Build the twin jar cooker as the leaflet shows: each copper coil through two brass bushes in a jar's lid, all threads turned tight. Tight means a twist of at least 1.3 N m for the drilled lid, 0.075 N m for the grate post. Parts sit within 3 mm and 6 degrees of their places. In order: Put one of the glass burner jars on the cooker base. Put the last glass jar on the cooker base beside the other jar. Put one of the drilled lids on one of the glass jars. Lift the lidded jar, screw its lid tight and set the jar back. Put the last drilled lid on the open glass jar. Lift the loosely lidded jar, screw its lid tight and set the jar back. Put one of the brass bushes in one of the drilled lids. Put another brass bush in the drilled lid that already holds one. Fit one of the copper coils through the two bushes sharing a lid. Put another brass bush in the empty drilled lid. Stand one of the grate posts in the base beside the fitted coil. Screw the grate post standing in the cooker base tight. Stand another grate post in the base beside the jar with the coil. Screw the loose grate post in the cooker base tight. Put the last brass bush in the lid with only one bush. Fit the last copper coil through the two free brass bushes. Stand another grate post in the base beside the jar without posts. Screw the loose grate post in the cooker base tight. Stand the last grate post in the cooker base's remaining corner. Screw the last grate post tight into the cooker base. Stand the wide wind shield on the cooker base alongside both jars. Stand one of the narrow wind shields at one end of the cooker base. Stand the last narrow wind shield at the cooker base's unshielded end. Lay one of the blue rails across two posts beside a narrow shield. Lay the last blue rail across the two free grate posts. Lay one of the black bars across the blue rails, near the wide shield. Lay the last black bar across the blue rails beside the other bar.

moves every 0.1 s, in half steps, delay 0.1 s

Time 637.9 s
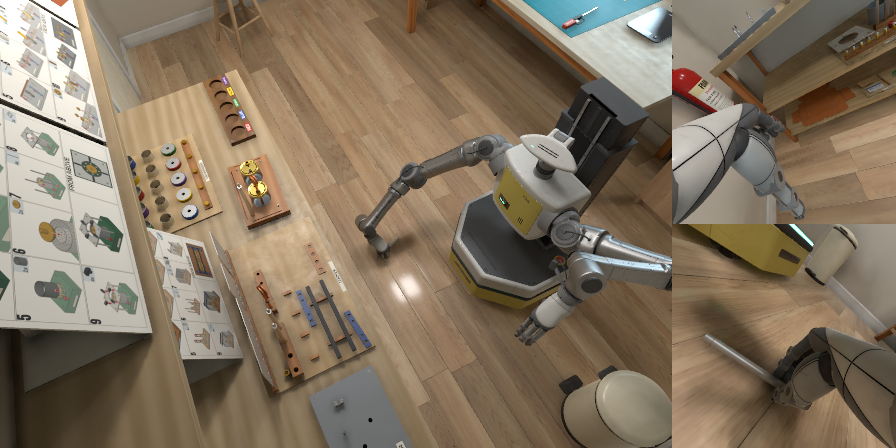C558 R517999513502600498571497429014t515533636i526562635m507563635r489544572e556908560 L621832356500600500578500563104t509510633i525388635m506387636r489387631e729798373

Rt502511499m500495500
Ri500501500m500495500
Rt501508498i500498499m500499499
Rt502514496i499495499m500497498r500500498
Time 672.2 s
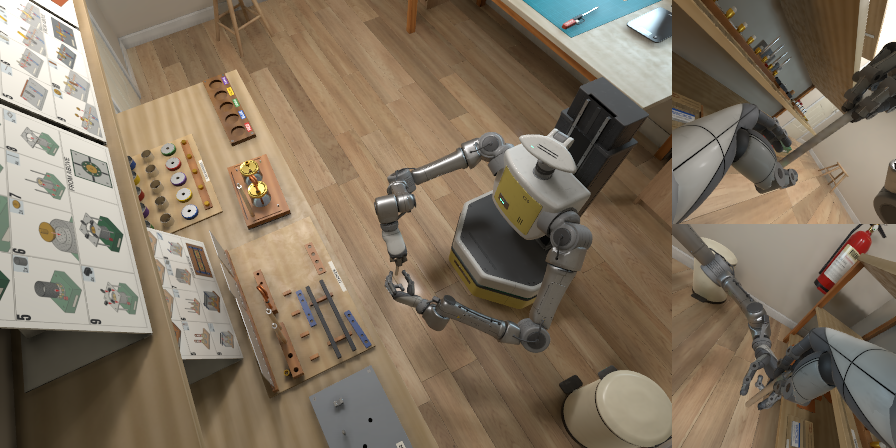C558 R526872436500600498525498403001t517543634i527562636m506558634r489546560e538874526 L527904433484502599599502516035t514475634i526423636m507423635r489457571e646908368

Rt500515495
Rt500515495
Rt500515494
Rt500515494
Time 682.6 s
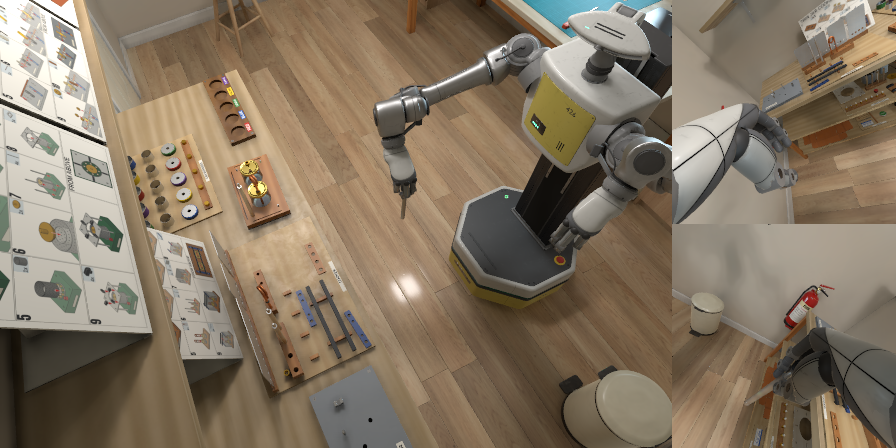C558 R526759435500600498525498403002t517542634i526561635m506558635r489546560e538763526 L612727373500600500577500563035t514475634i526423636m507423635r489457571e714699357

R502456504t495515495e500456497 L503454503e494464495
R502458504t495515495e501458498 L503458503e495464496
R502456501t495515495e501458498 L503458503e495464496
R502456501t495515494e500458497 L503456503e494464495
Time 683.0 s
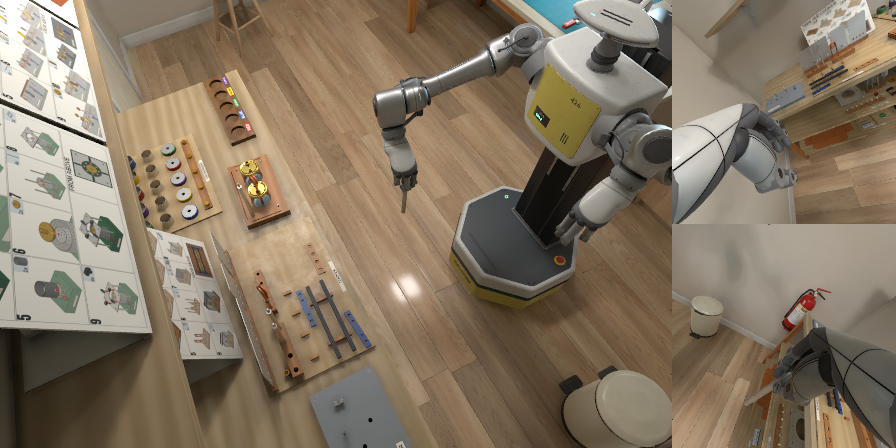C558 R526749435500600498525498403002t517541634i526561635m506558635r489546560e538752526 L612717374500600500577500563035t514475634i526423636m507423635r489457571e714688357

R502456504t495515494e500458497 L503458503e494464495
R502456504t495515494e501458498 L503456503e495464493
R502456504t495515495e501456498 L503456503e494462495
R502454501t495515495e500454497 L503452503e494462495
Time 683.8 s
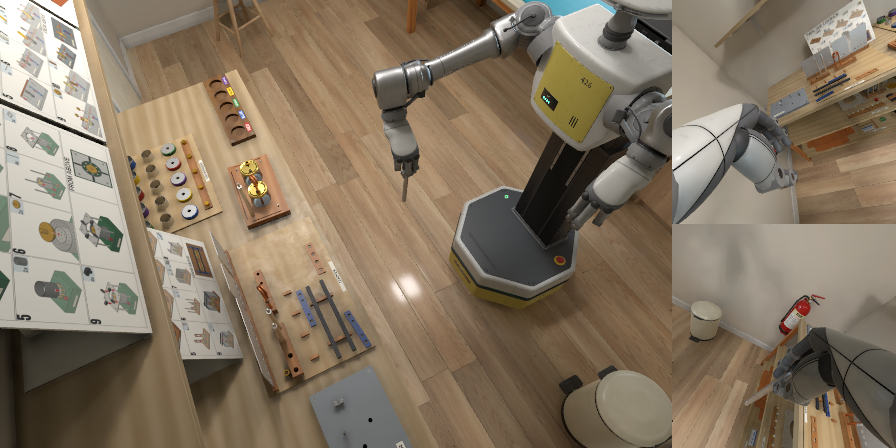C558 R526734435500600498525498403002t517541634i526561635m506558634r489546560e538737526 L612702373500600500577500563035t514475634i526423636m507423635r489457571e715669358

Rt495515495
Rt495515495
Rt495515495
Rt495515494
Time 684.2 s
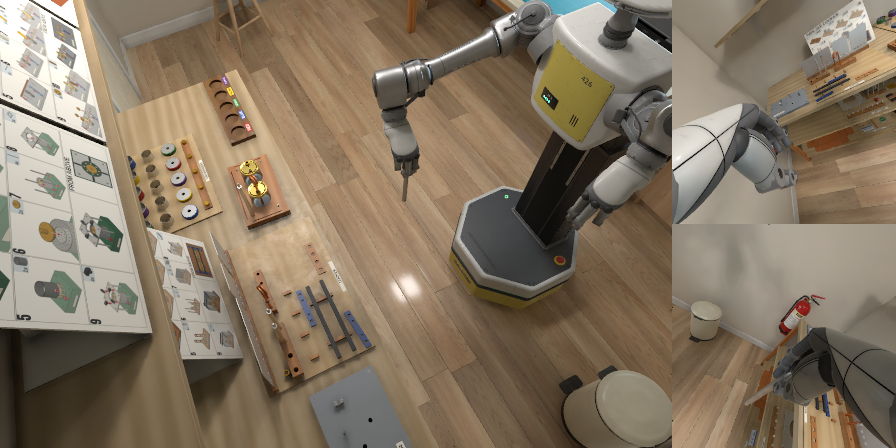C558 R526735435500600498525498403002t517541634i526561635m506558634r489546560e538737526 L612702373500600500577500563035t514475634i526423636m507423635r489457571e715670358

Rt495515494 B502500500
Rt495515494 B508499500
Rt495515495 B515497500
Rt495515495 B523495500
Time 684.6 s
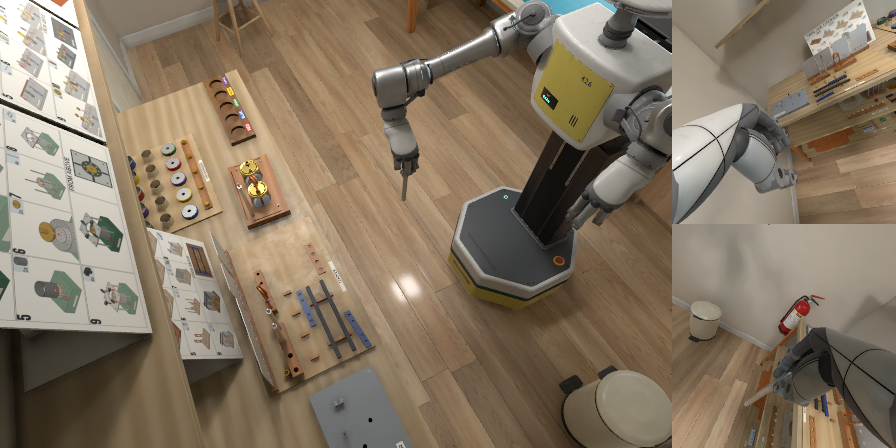C558 R525734435500600498525498403002t517541634i526561635m506558634r489546560e537737526 L611702373499600500577501563035t514475634i526423636m507423635r489457571e714670358

Rt495515495 B530494500
Rt495515494 B537493500
Rt495515494 B543492500
Rt495515494 B548491500
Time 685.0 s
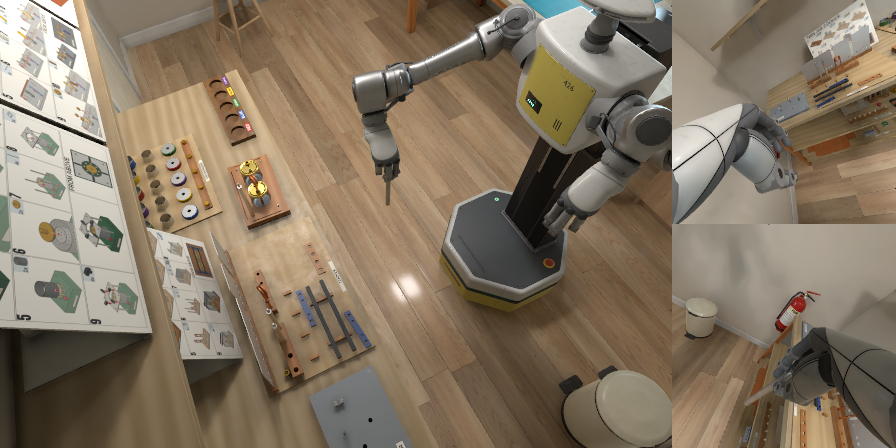C558 R509734431500600498525498403002t517541634i526561635m506558634r489546560e521737522 L595702369500600500577500563035t514475634i526423636m507423635r489457571e697670354

Rt495515495 B552491500
Rt495515495 B555490500
Rt495515495 B558489499
Rt495515494 B560489499
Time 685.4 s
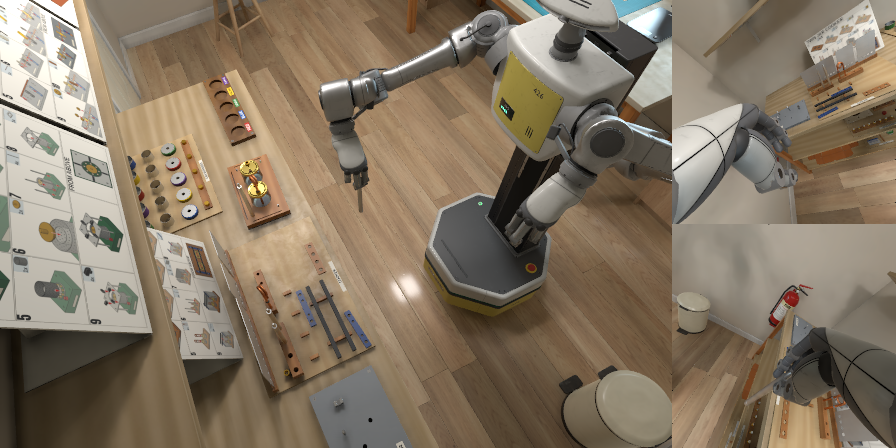C558 R487734426500600498525498403002t517541634i526561635m506558634r489546560e499737517 L573702364500600500577500563035t514475634i526423636m507423635r489457571e676670349

Rt495515494 B561489500
Rt495515494 B561489500
Rt495515495 B560489500
Rt495515495 B557489500
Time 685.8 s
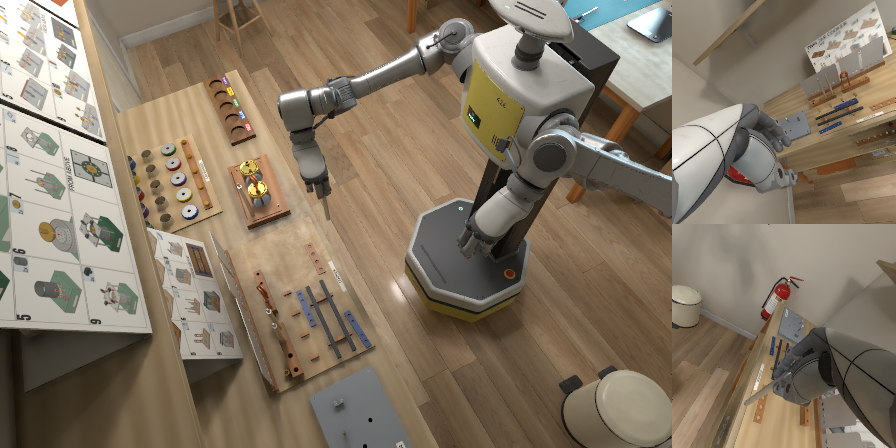C558 R462734420500600498525498403002t517541634i526561635m506558634r489546560e474737511 L548702358500600500577500563035t514475634i526423636m507423635r489457571e651670343

Rt495515495 B553490500
Rt495515494 B550491500
Rt495515494 B545492499
Rt495515494 B539493500
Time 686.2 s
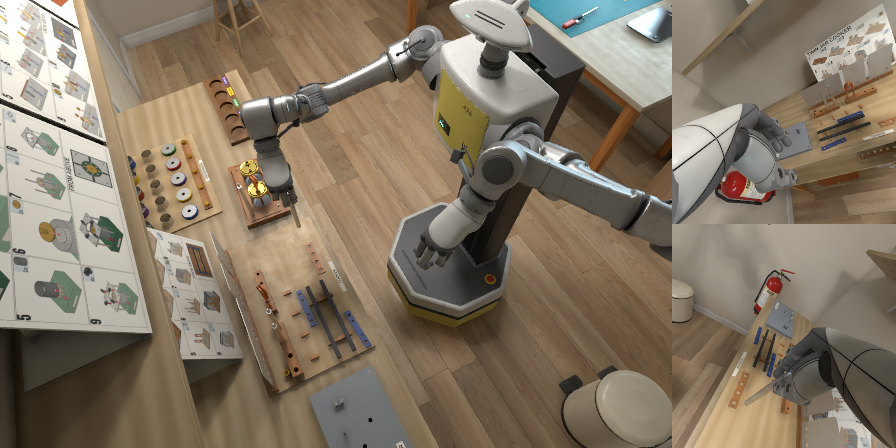C558 R442734415500600498524498403002t517541634i526561635m506558634r489546560e454737506 L528702353500600500577500563035t514475634i526423636m507423635r489457571e631669338

Rt495515495 B532494500
Rt495515495 B526495500
Rt495515495 B519496500
Rt495515494 B511498500
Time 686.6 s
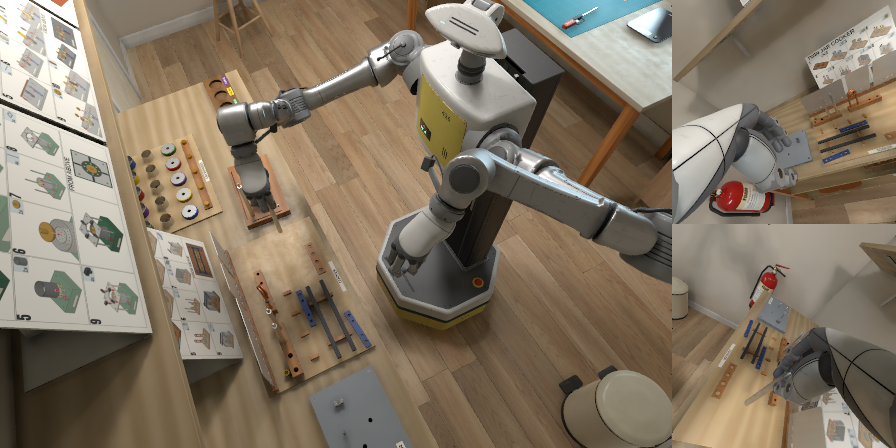C558 R431734413500600498524498403002t517541634i526561635m506558634r489546560e445737504 L517702351500600500577500563035t514475634i526423636m507423635r489457571e622669336

Rt495515494
Rt494515494
Rt495515495
Rt495515495
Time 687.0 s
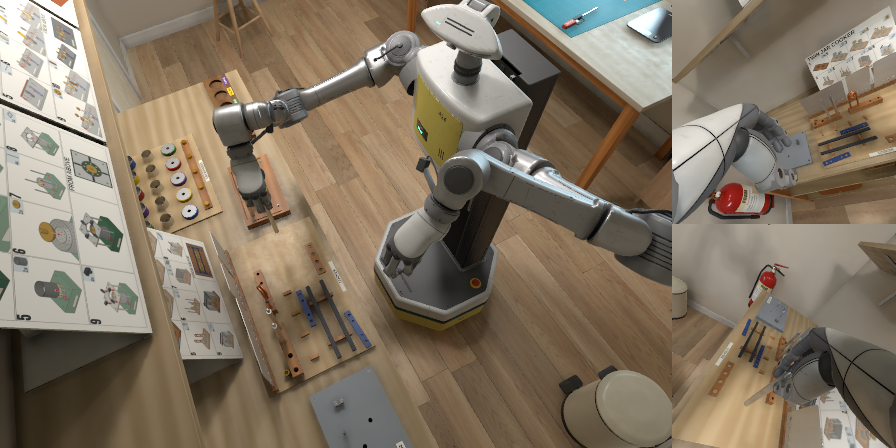C558 R430734412500600498524498403002t517541634i526561635m506558634r489546560e442737503 L516702351499600500577500563035t514475634i526423636m507423635r489457571e619669336

Rt495515495
Rt494515494
Rt494515494
Rt494515494
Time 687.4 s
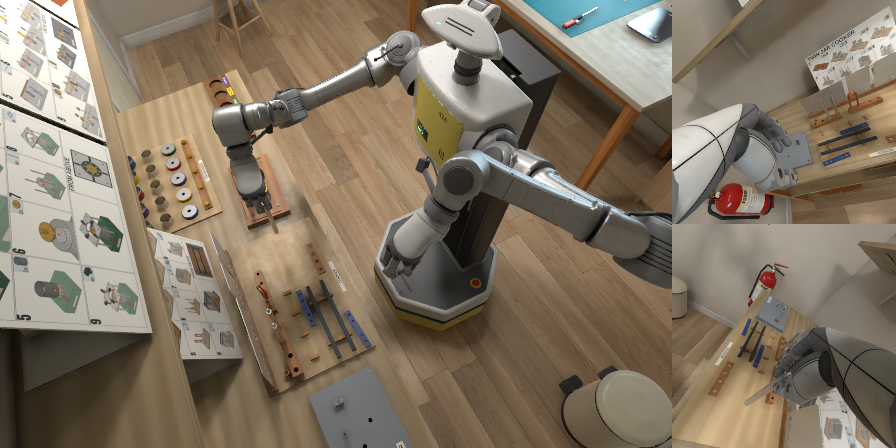C558 R430735412500600498524498403002t517541634i526561635m506558634r489546560e442737503 L515702350500600500577500563035t514475634i526423636m507423635r489457571e619670335

Rt494515495
Rt494515495
Rt494515495
R500504516500488500500t494515494
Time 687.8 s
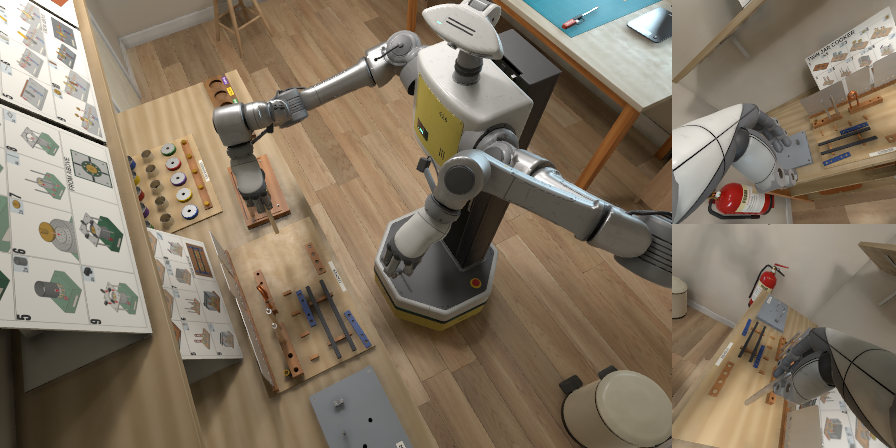C558 R430734412500600498524498403002t517541634i526561635m506558634r489546560e442737503 L516702350500600500577500563035t514475634i526423636m507423635r489457571e619670335

R498510533500474500500t494515494
R496514544500464500500t494515494
R493514547500462500500t494515494e493492526
R495516546500462500500t494515495e490480533
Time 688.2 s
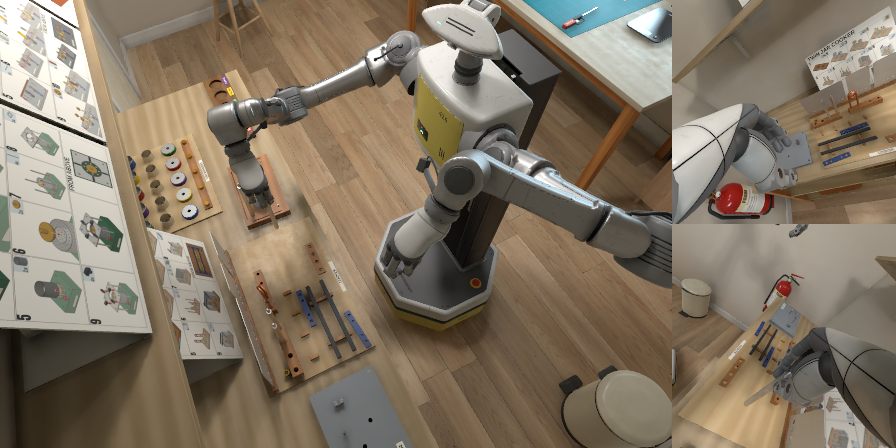C558 R429737419500600498545498411002t517541634i526561635m506558634r489546560e441737507 L516702350500600500577500563035t514475634i526423636m507423635r489457571e619670335

R495516546500462500500t494515495e487472536
R496516547501460498500t494515495e487466531
R495516549503460500500t494515494e489468528
R495514546502460501500t494515494e491466526
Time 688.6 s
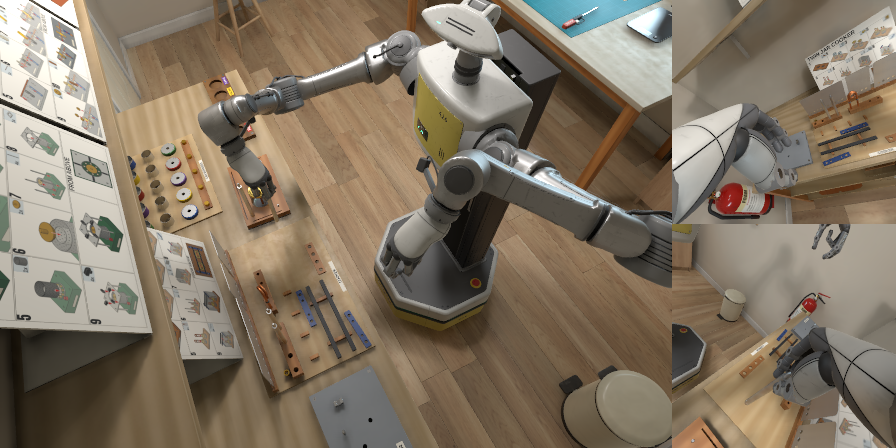C558 R428740427501600499565499424002t517541634i526561635m506558634r489546560e439733514 L516702350500600500577500563035t514475634i526423636m507423635r489457571e619670335

R495514546500462500500t494515494e492468525
R493514547501462498500t494515495e493468520
R493516547501462498500t494515495e494470516
R495516546500460500500t494515495e494468513
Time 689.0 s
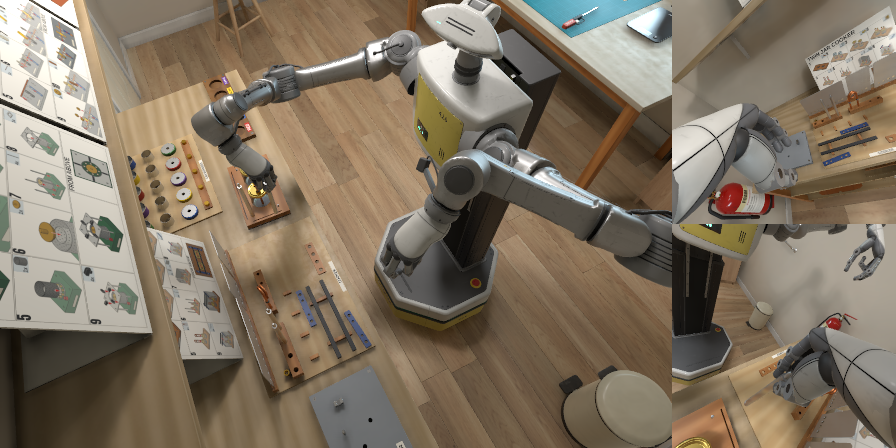C558 R427744436500600499584499445002t517541634i526561635m506558634r489546560e438727520 L516702350500600500577500563035t514475634i526423636m507423635r489457571e619669335

R495516546502460501500t494516494e495468515
R496514547502462501500t494516494e495470512
R496514547502462501500t494515494e496472510
R496514544501464498500t494515494e498474509
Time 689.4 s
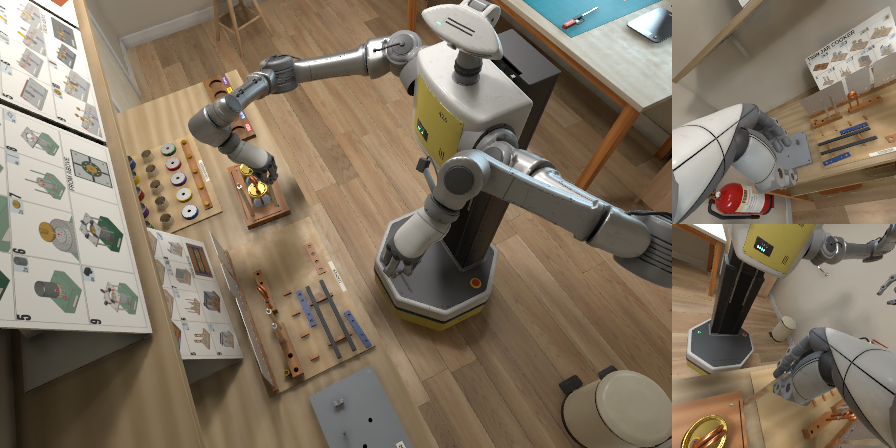C558 R425748447500600499596500474002t517541634i526561635m506558634r489546560e437719525 L516702350500600500577500563035t514475634i526423636m507423635r489457571e619670335

R496512539501466498500t494515494e498468506
R498508527502478501500t494515494
Rt494515495
Rt494515495
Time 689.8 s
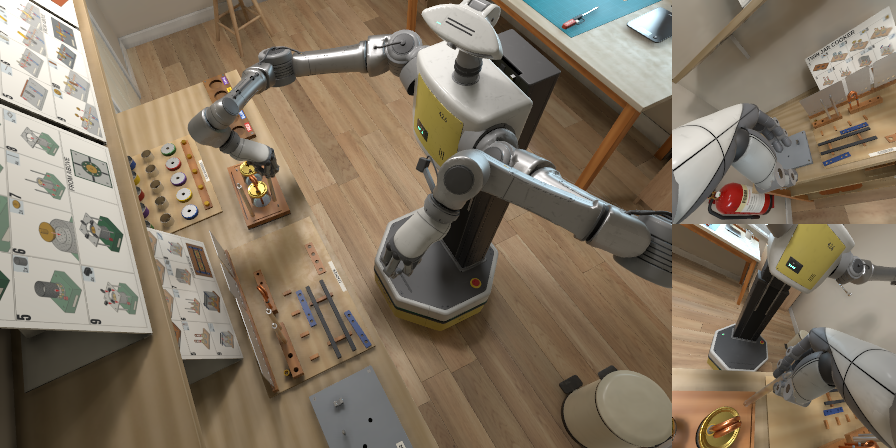C558 R424750452500600500599500490002t517541634i526561635m506558634r489546560e436715526 L516702350500600500577500563035t514475634i526423636m507423635r489457571e619670335

R502498501501500498500t494515495
Rt494516494
Rt494516494
Rt494516494
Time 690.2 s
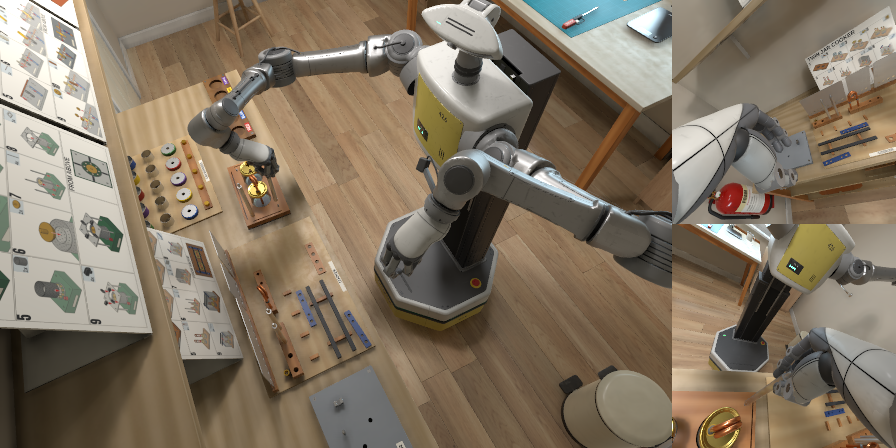C558 R424750452500600500599500490002t517541634i526561635m506558634r489546560e436715526 L516702350500600500577500563035t514475634i526423636m507423635r489457571e619670335

Rt494515494
R503498505t494515494
Rt494515494
Rt494515494
R503498503t494515495
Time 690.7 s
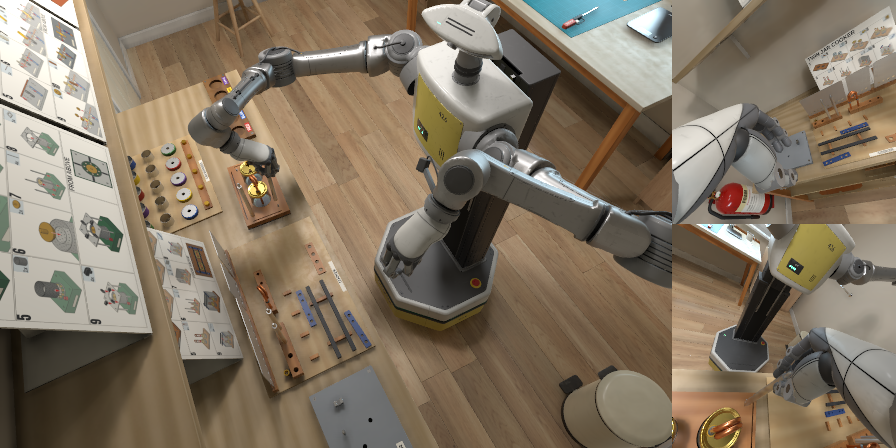C558 R425750452500600500599500490002t517541634i526561635m506558634r489546560e436715526 L516702350500600500577500563035t514475634i526423636m507423635r489457571e619670335

Rt494515495
Rt494515495
R500502503498500499500t494516494
R497512500495500493500t494516494e500502494
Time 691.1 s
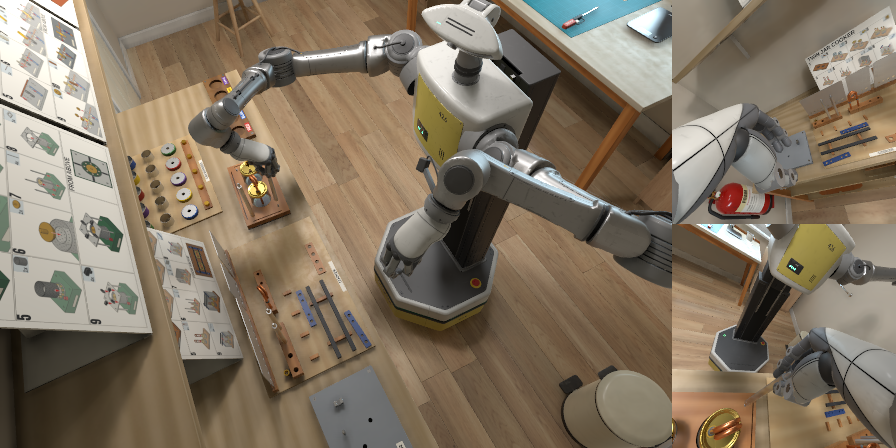C558 R425750452500600500599500490002t517541634i526561635m506558634r489546560e436716526 L516702350500600500577500563035t514475634i526423636m507423635r489457571e619670335

R494518500494500492500t494516494e500500497
R494520500t494515494e500498497
R499514502498500499500t494515494e500496497
R503506503t494515494
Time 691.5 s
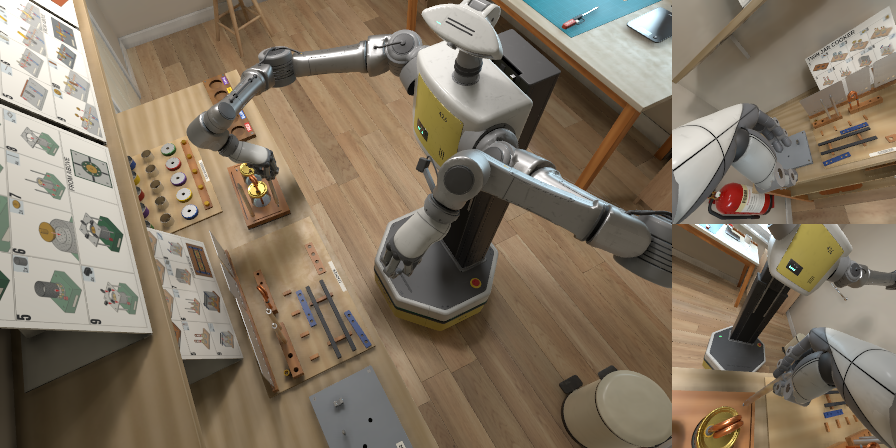C558 R424754451504600498599495490002t517541634i526561635m506558634r489546560e436715526 L516702350500600500577500563035t514475634i526423636m507423635r489457571e619670335

Rt494515494
Rt494515495
Rt494515495
Rt494516495
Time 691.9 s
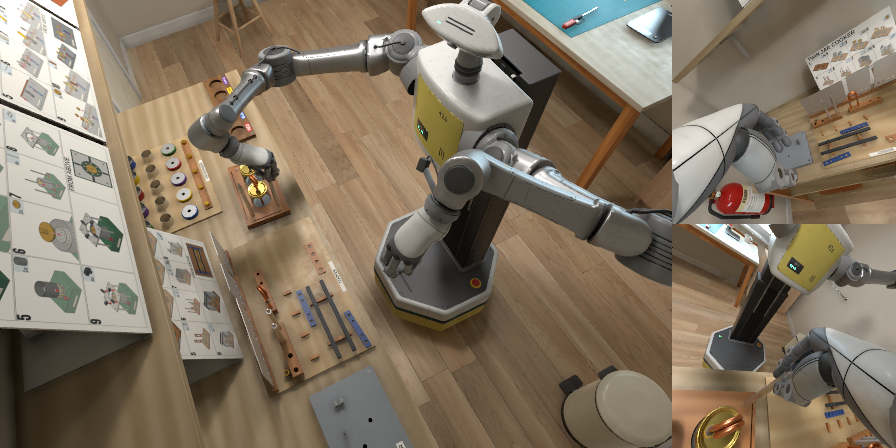C558 R424755452505600498599495490002t517541634i526561635m506558634r489546560e436715527 L516702350500600500577500563035t514475634i526423636m507423635r489457571e619669335

R502500501t494516494e498490493
Rt494516494e498486496
R502502501t494516494
Rt494515494e500494497
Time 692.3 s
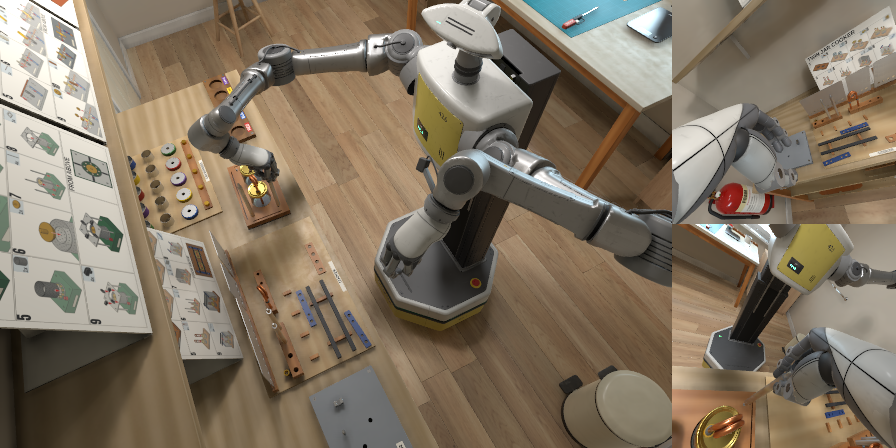C558 R424755451505600498599495490002t517542634i526561635m506558634r489546560e436713527 L516702351500600500577500563035t514475634i526423636m507423635r489457571e619670335

R502502501t494515494
R500504503t494515494
R500506503t494515494
R500506503t494516495
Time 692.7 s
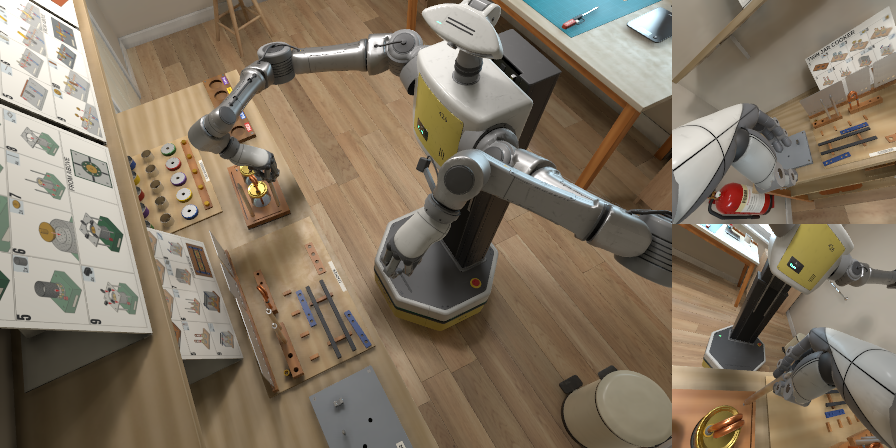C558 R424755451505600498599495490002t517541634i526561635m506557634r489546560e436712527 L516702351500600500577500563035t514475634i526423636m507423635r489457571e619670335

Rt494516495
Rt494516494
Rt494516494
Rt494516494
Rt494515494
R503502503t494515494
R503498503t494516494
R500496503t494516494
Rt494516494
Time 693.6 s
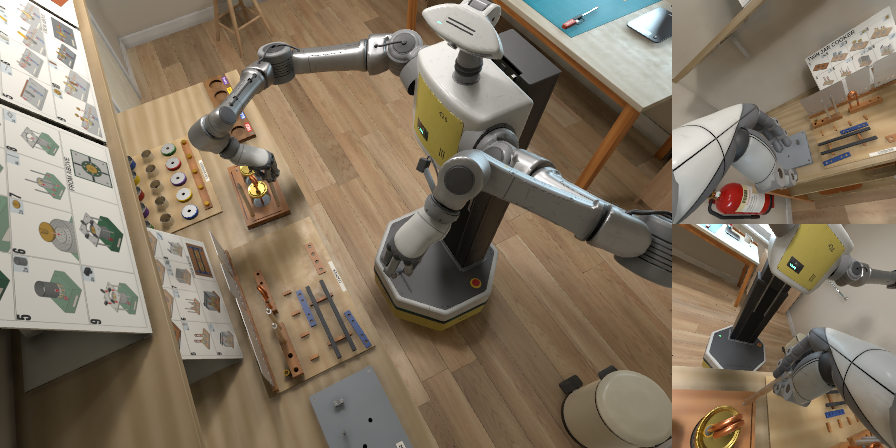C558 R424755451505600498599495490002t517541634i526561635m506558634r489546560e436712527 L516702350500600500577500563035t514475634i526423636m507423635r489457571e619670335

R500496503t494516494
R500496503t494516494
Rt494516494
R500498503t494516494
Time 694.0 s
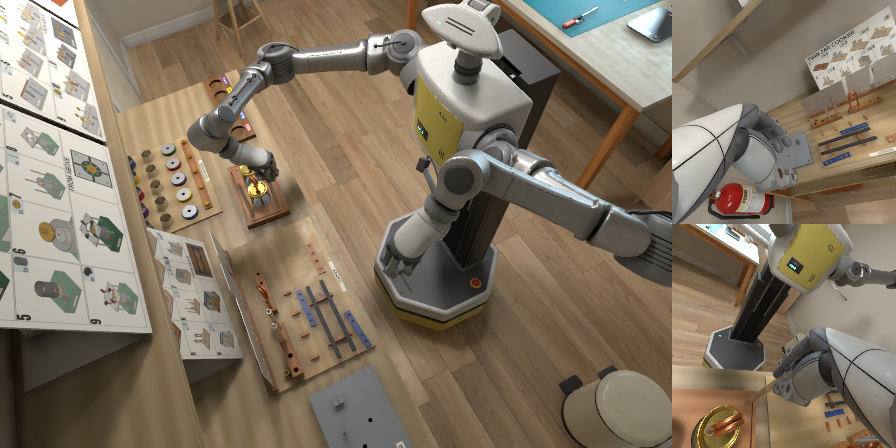C558 R423755451505600498599495490002t517541634i526561635m506558634r489546560e436712526 L516702350500600500577500563035t514475634i526423636m507423635r489457571e619670335

Rt494516494
Rt494516494
Rt494516494
Rt494516494
R505500504t494516494
Rt494516494
R502502504t494516494
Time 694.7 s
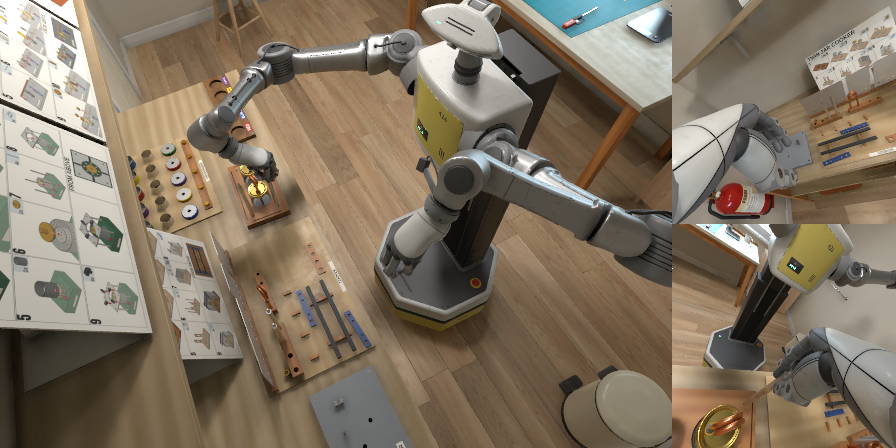C558 R424755451505600498599495490002t517541634i526561635m506558634r489546560e436712527 L516702350500600500577500563035t514475634i526423636m507423635r489457571e619670335

Rt494516494
R502502501t494516494
Rt494516494
Rt494516494
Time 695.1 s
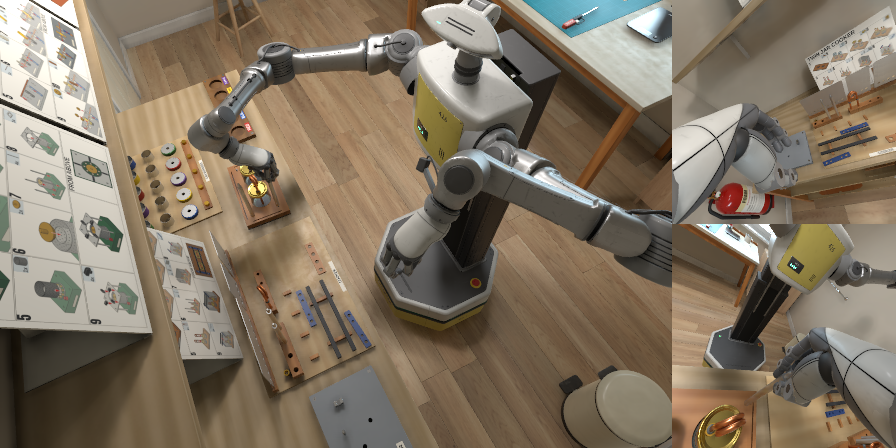C558 R424756451505600498599495490002t517541634i526561635m506558634r489546560e436713527 L516702350500600500577500563035t514475634i526423636m507423635r489457571e619670335

R502500504t494516494
Rt494516494
Rt494516494
Rt494516494
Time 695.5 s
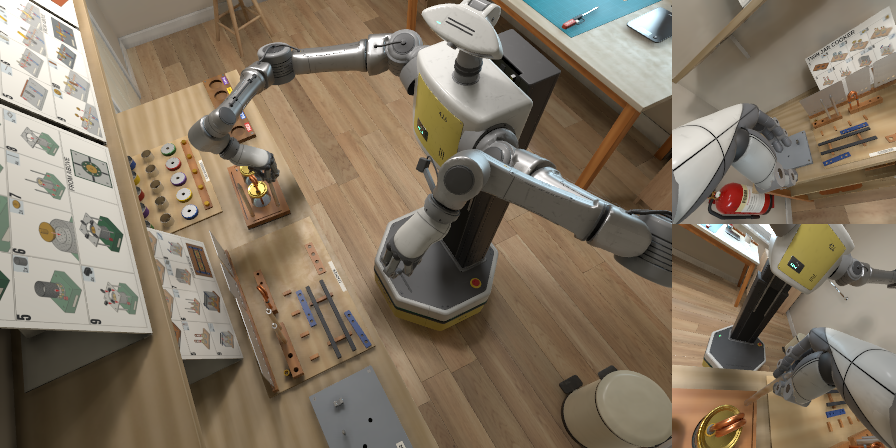C558 R424756452505600498599495490002t517541634i526561635m506558634r489546560e436713527 L516702350500600500577500563035t514475634i526423636m507423635r489457571e619670335

R502498501t494516494
R502500501t494516494
R502502501t494516494
R502504504t494516494
R502504504t494516494
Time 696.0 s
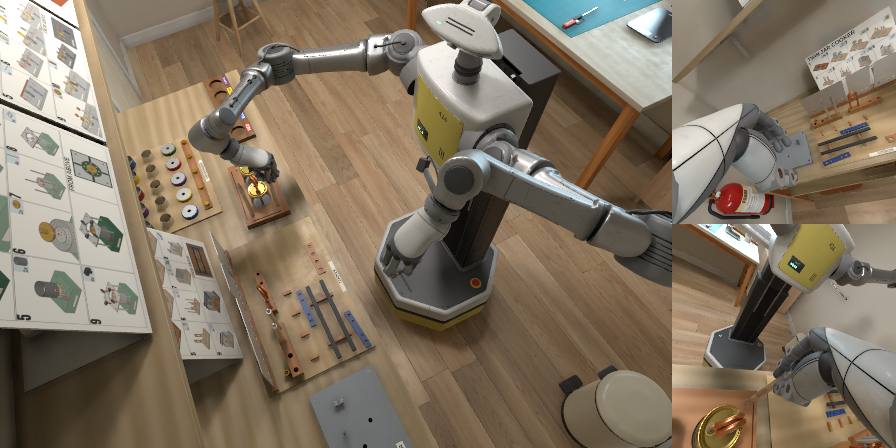C558 R424757451505600498599495490002t517541634i526561635m506558634r489546560e436713527 L516702350500600500577500563035t514475634i526423636m507423635r489457571e619670335

Rt494516494
R502502501t494516494
Rt494516494
Rt494516494
Rt494516494
Rt494516494
R503502503502502501500t494516494
R503502503503504505500t494516494
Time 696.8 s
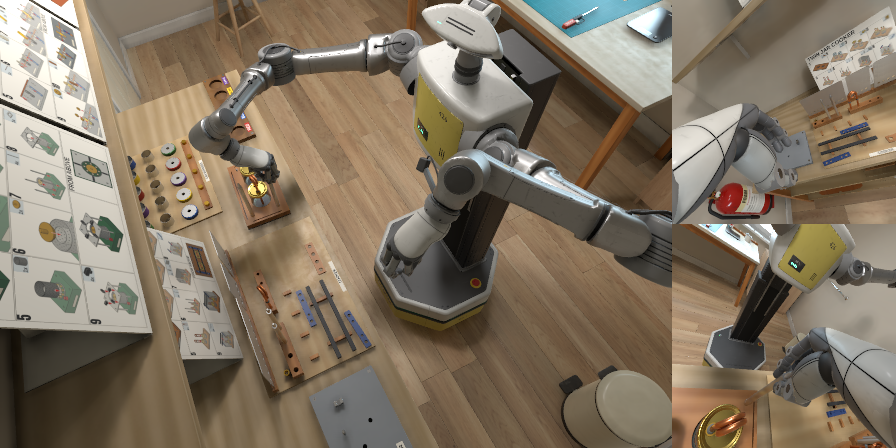C558 R424757451505600498599495490002t517541634i526561635m506557634r489546560e436714527 L516702350500600500577500563035t514475634i526423636m507423635r489457571e619670335

R505502504505520510500t494516494e501492520
R505502504505556507500t494516494
R503502505500588503500t494516494e510494580
R503502505497600500500t494516494
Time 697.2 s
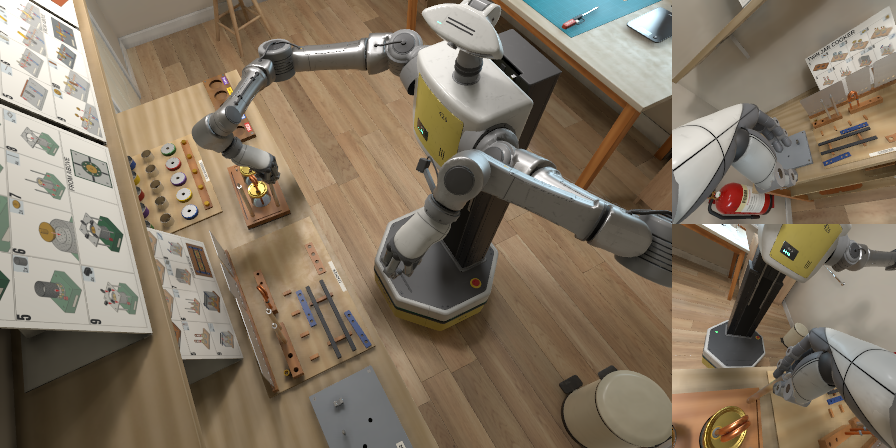C558 R424757451500600501596500472002t517541634i526560635m506557634r489546560e437712532 L516702350500600500577500563035t514475634i526423636m507423635r489457571e619669335

R503502505497604500500t494516494
R503502505498604499500t494516494e527484597
R503502505498604499500t494516494
R503502505497604500500t494516494
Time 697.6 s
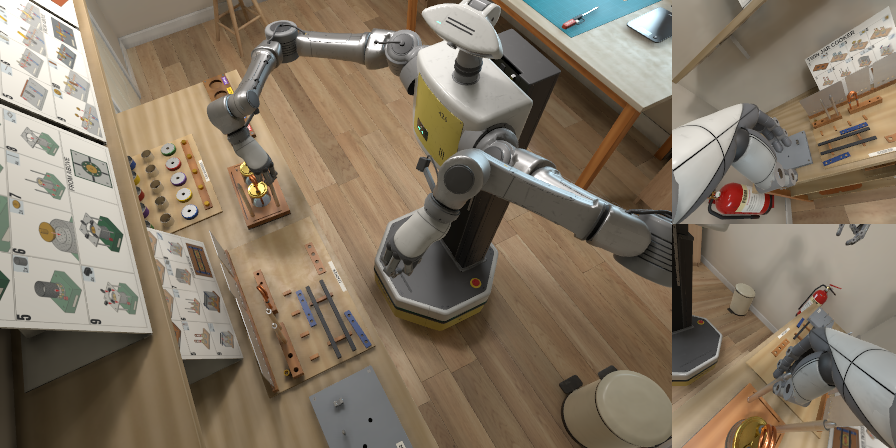C558 R424757452500600501546501411002t517541634i526560635m506557634r489546560e442708555 L516702351500600500577500563035t514475634i526423636m507423635r489457571e619670335

R505502504497604500500t494516494
R505502504497604500500t494516494
R506502502499604502500t494516494
R504502501499604502500t494516494
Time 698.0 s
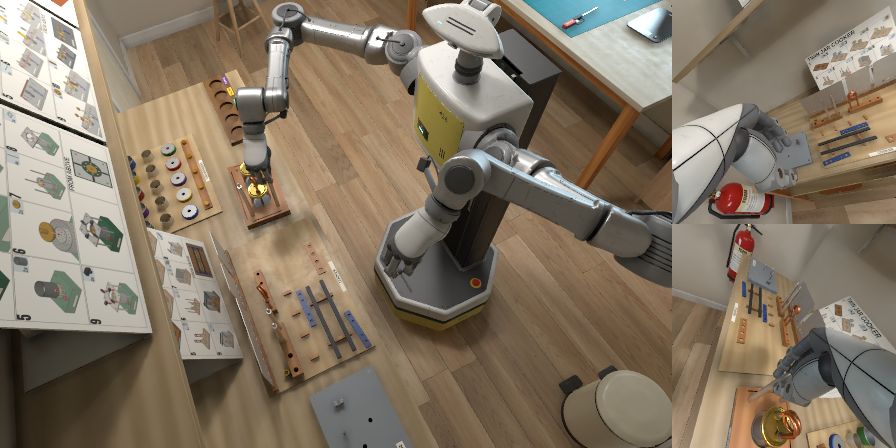C558 R424757452501600501476501403002t517541634i526561635m506557634r489546560e446706563 L516702351500600500577500563035t514475634i526423636m507423635r489457571e619670335

R504502501499604502500t494516494
R504502501499604502500t494516494
R504502501500604503500t494516494
R504502498500604503500t494516494
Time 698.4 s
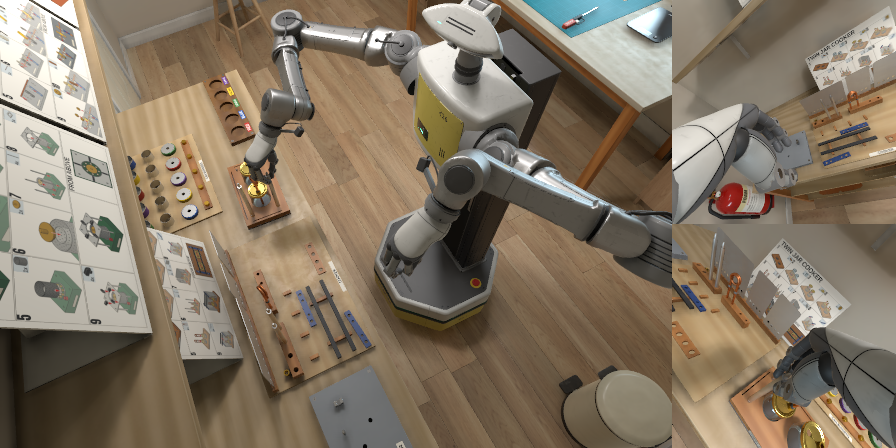C558 R425757452501600500417501444002t517541634i526561635m506557634r489546560e442712555 L516702351500600500577500563035t514475634i526423636m507423635r489457571e618670335

R503500500502588501500t494516494
R503494500502552501500t494516494
R502492501t494516494
Rt494517494
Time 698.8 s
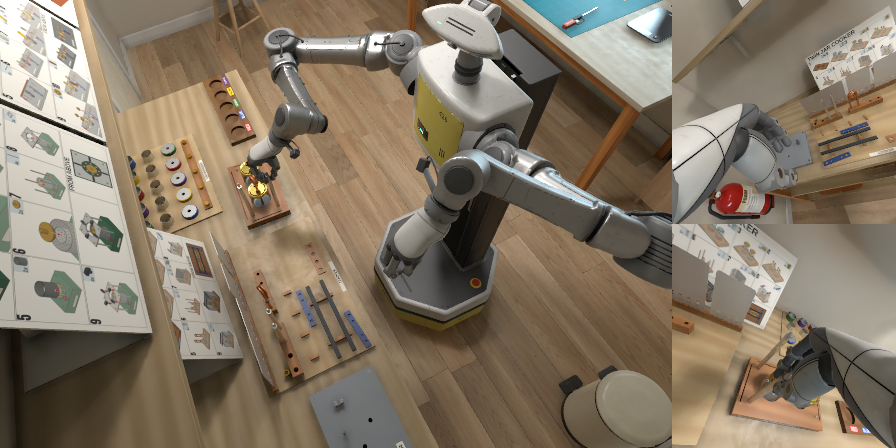C558 R425757452500600499401500490002t517541634i526560635m506557634r489546560e439715544 L516702350500600500577500563035t514475634i526423636m507423635r489457571e618670335

Rt494517494
Rt494517494
Rt494517494
R502496501t496510497i498492498m500499500
R499498502500496500500t499502500i500499500m500499500
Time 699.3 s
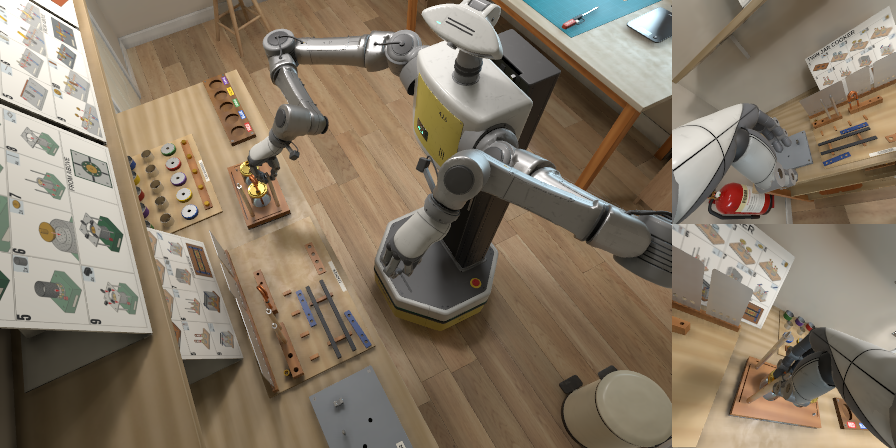C558 R425757452500600500400500491002t517541634i526561635m506558635r489546560e439715543 L516702350500600500577500563035t514475634i526423636m507423635r489457571e619670335

R496500502500480500500t500499500i500501500m500501500
R497502500500444500500e513488549
R499502502500414500500t500501499i500501500m500502500
R500502503498400499500t500501499i500502500m500502500
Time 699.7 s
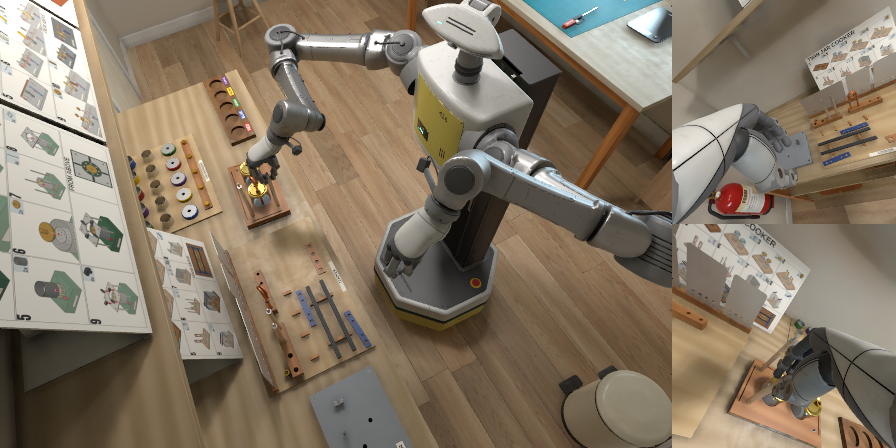C558 R424757452500600501406500466007t516537635i526562635m506559635r489546560e440714548 L516702350500600500577500563035t514475634i526423636m507423635r489457571e619670335

R500500506498396499500t500498499i500504500m500505500
R502500504498396499500t500497499i500504500m500508500r500498504
R500498503496396499500r500499506
R500498503497398497500m501503501r500499507
